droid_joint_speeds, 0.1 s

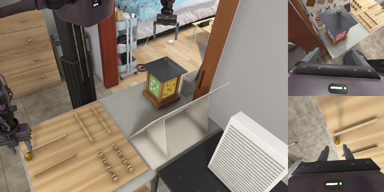R joints 91 107 -125 83 -56 4 -72, 205 -643 81, 0 0 -100, 65 76 0, 46. L joints 103 89 -115 130 -44 9 67, 411 198 267, 29 -58 -77, -90 -44 0, 110. Torso joints 877. Base. Camera 826 -838 814, -34 66 -67, 87 49 4

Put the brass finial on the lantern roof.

[0.00, -0.03, -0.05, 0.01, 0.05, 0.00, 0.04, 0.58, 0.00, -0.01, 0.00, 0.00, 0.00, 0.00, 0.00, 0.00, 0.000, 0.000, 0.000, 0.00]
